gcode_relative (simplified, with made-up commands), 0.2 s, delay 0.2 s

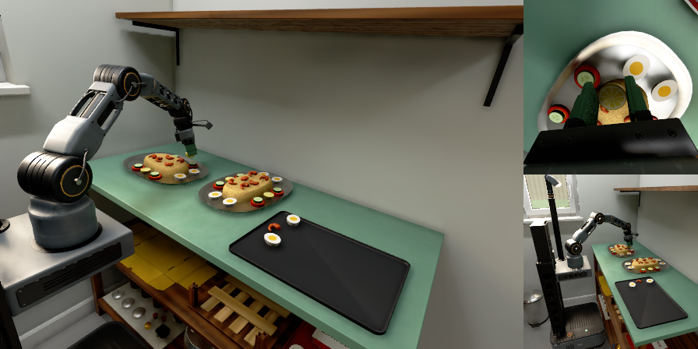R 622 140 99, 19 -18 -96, -68 -74 1, 38. Base. Camera -201 -759 495, 78 50 -38, 57 -82 8

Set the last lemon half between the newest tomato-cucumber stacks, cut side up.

G91 G1 X15.4 Y31.0 Z-7.2 A-0.2 B-0.3 C2.9 S36.9
